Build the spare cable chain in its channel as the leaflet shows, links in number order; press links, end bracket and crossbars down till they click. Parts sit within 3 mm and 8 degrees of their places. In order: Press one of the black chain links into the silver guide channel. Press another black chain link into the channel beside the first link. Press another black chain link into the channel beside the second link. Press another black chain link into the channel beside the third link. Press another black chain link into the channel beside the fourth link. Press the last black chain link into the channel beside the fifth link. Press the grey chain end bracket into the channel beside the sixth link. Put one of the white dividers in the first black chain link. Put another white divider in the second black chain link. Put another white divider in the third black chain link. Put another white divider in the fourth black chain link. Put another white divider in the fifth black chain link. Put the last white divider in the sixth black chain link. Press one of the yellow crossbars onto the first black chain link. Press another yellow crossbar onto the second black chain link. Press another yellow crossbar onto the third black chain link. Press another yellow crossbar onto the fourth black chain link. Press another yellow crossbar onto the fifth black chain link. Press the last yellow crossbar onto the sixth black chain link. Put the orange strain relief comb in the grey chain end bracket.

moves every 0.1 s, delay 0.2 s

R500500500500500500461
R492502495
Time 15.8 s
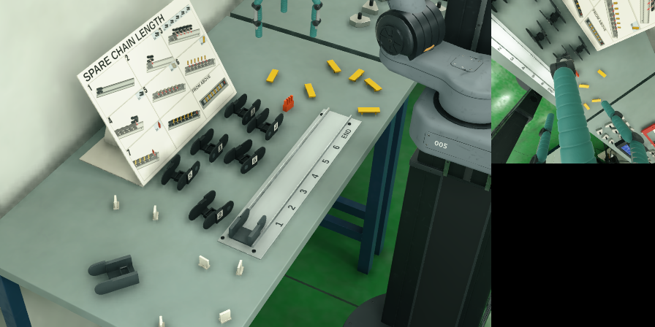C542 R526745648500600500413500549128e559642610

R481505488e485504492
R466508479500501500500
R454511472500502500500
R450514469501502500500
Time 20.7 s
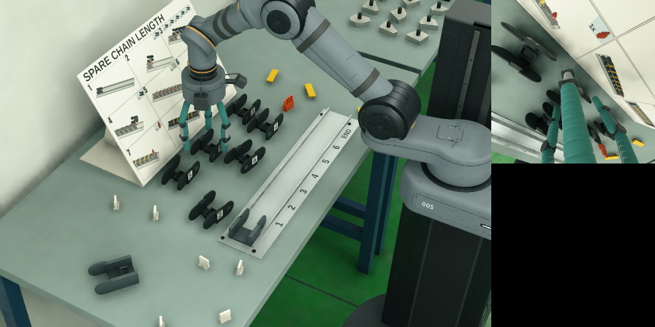C542 R479807620500600500416500555089e524703597

hold
hold
hold
hold
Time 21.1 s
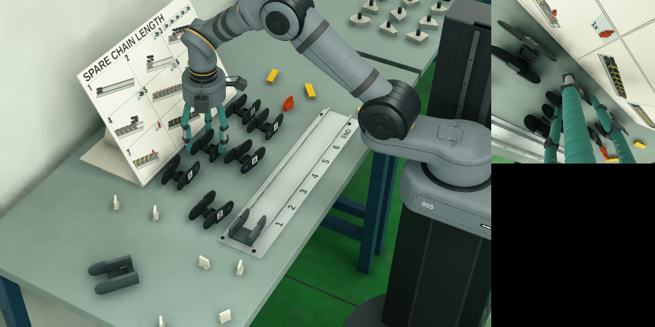C542 R479808620500600500416500555076e524703597

hold
R500498500
R500487500
R501473499
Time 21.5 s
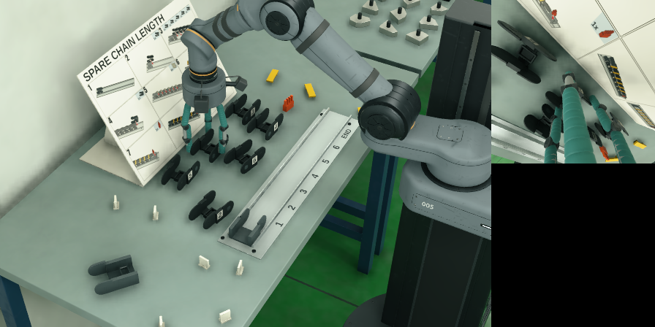C542 R479808620500600501416500555075e524703597

R505461490
R511459479
R518471463
R524487452
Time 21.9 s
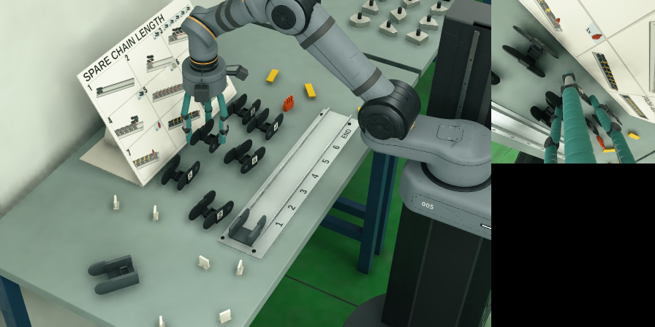C542 R480797618500600501416499555075e528697594

R527498446
R528503445
R528506445
R528508447499499499500
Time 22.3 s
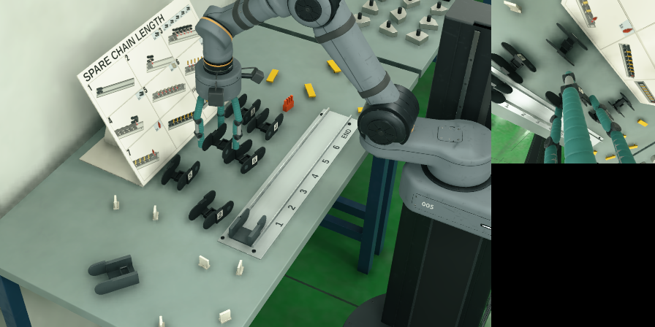C542 R489789599499600501416499555075e537685580

R527509447
R526509449
R520508460
R514507473
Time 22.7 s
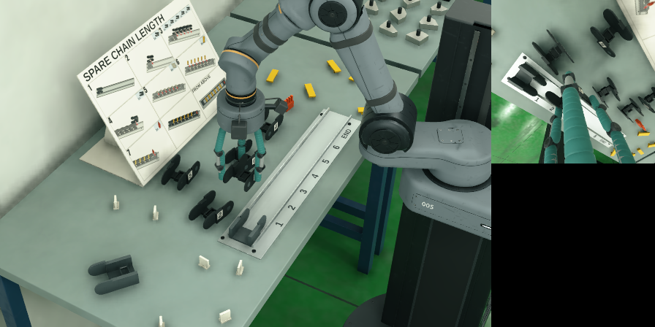C542 R502793575499600501416499554075e545679565

R508504486
R503502494
hold
hold
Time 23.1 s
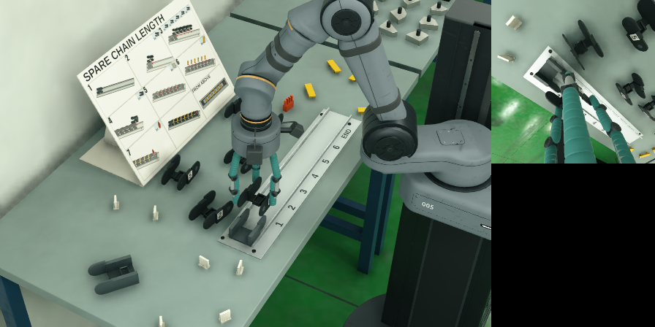C542 R508796563500600501416499554075e548678558

hold
R501503501
R502506502
R501508502
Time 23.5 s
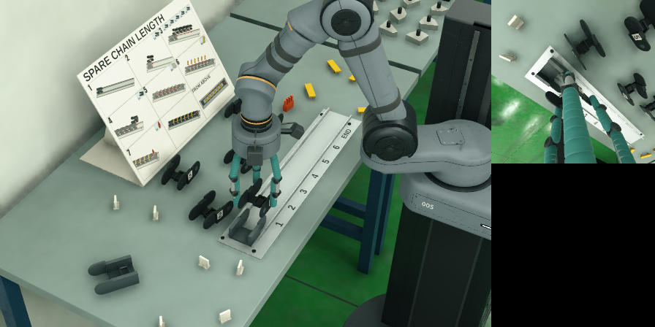C542 R509796562500600500416500554075e548678558

R500509501
R500513500
R500516500
R500515500
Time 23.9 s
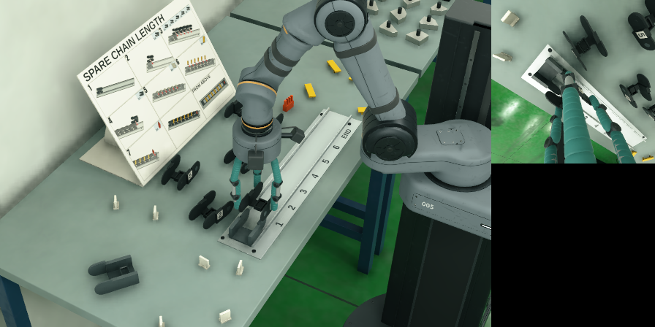C542 R509800563500600500416500554075e545679558

R500512500
R500510500
R500509500500500500500
R501508500
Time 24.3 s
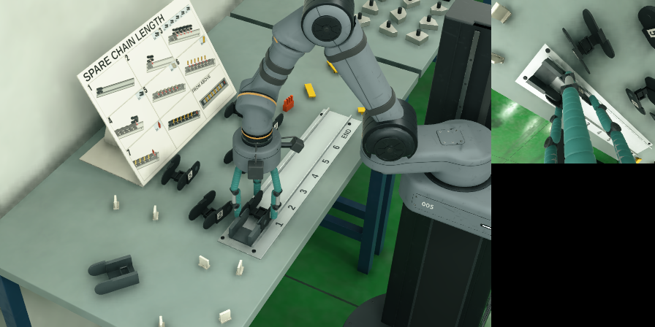C542 R509806563500600500416500554075e540682559

R501511500
hold
hold
R501506500
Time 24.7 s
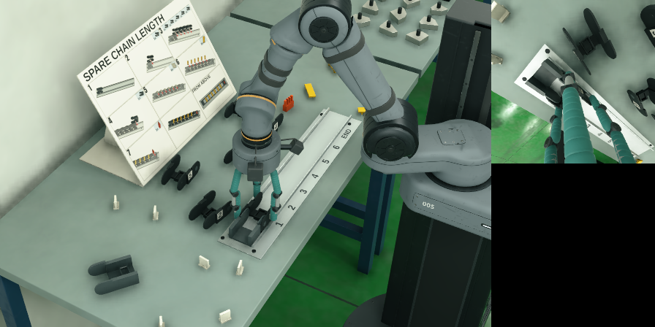C542 R509807563500600500416500554075e538683559

R501503500500500500512
R501502501
hold
hold
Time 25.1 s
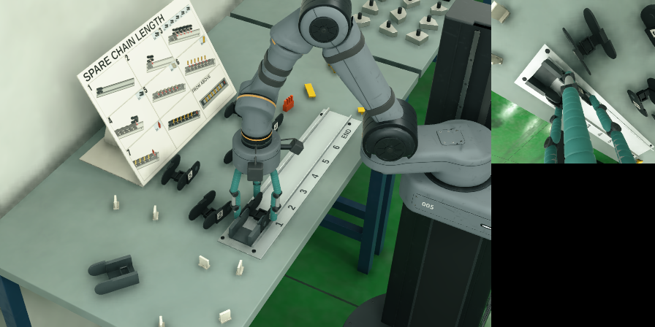C542 R509807563500600500416500554077e539683559

hold
hold
R500487500
R497473500
R484467501500501500503
